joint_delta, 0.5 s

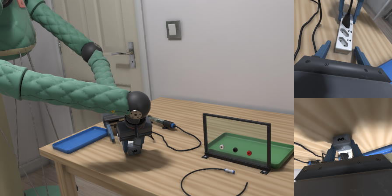R joints 2 63 -15 77 94 -83 67, 566 -704 22, -10 49 -86, -98 -19 1, 45. L joints 47 -14 -98 65 -146 21 19, 543 -579 18, 15 -82 -55, -98 -18 0, 75. Torso joints 857. Camera 502 -1774 494, 12 96 -27, 98 -15 -10

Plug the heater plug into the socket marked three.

R532495484460490466440490 L509523523564490545509500
